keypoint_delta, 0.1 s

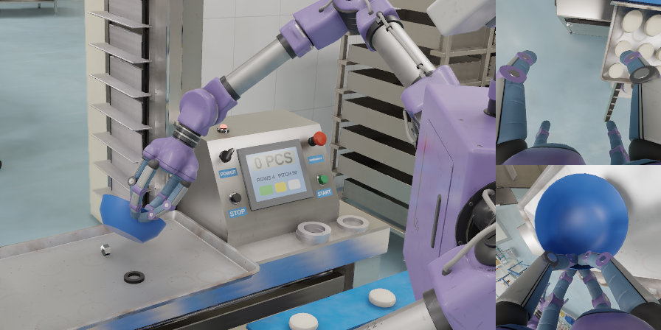R -204 620 1400, -47 84 -28, 79 27 -55, 3, tips 0 -12 177, 10 -1 177, -1 11 178, -12 -1 177. L -372 753 713, 0 100 0, 9 0 100, 195, tips 0 110 179, 110 0 179, 0 -110 179, -110 0 179. Camera 766, 2 33 94, 100 -5 0

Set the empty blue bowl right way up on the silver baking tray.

R507504501515514524509513532t500523484i468505475m511473480r521488485 L500500500
